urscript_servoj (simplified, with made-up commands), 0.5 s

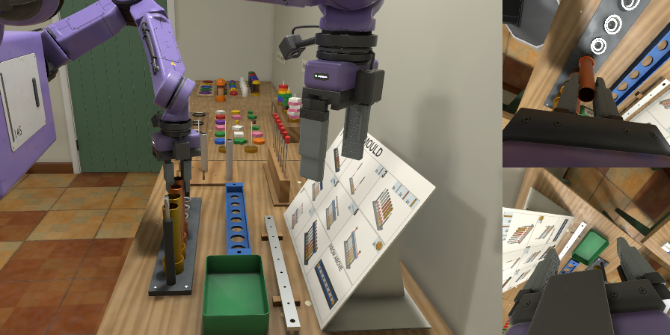R joints 135 31 32 63 104 104 -153, 602 -349 329, 0 0 -100, -77 -64 0, 94. L joints 124 17 53 113 -47 -67 22, 402 34 136, -1 0 -100, 96 27 0, 26. Torso joints 761. Base. Camera 408 -809 498, 17 92 -35, 98 -18 2
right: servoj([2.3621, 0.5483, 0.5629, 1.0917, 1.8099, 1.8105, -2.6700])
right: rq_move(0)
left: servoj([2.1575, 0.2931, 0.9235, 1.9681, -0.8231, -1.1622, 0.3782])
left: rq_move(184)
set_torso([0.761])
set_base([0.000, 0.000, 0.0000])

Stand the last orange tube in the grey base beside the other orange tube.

left: servoj([2.1577, 0.2924, 0.9230, 1.9684, -0.8249, -1.1608, 0.3792])
left: rq_move(144)
set_base([0.000, 0.000, -0.0001])
